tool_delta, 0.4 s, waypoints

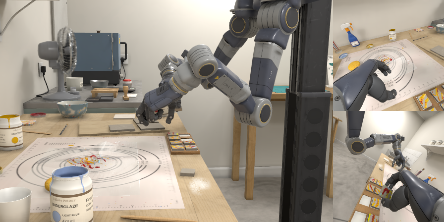R 38 218 1357, 10 91 -40, -6 -40 -92, 33, tips 15 22 124, 23 70 125, 6 70 125, -10 42 56, -22 41 51. L -26 215 1084, -2 88 48, 100 -1 7, 50, tips 15 -15 124, 24 -79 125, 7 -79 125, -10 -40 66, -22 -39 59. Base. Camera 1206, 0 17 99, 100 0 0

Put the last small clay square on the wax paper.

R528502561544490488485t501515496i499492498m500493498r500499501l500500500 L402560497497454519499t500500500i500501500m500500500r500500500l500500500 B500500500
